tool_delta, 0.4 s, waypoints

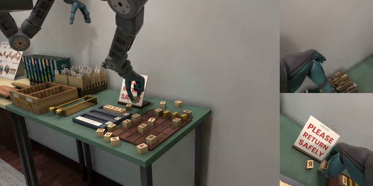R -43 362 1063, 0 100 -1, 68 0 73, 13, tips 15 27 124, 15 66 125, 7 45 63, -10 42 56. L -321 24 1380, 0 100 0, -63 0 -78, 96, tips 15 12 123, 21 -106 124, 4 -106 125, -13 -107 122. Camera 1235, -2 31 95, 100 6 0

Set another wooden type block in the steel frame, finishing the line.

R580440499500500499487t501510497i501490497m500500500r500499501 L500500500
